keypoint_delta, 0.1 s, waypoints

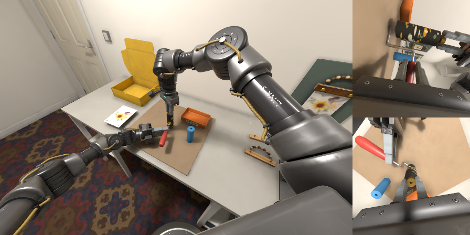R -35 464 527, 0 100 0, -57 0 82, 22. L -55 534 450, 98 0 22, 0 -100 0, 22. Base. Head -16 44. Camera 1413, 0 69 72, 100 0 0

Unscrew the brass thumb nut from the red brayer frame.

R500500500514500497485500502 L500500500500522499500479499 B500500500 E504499
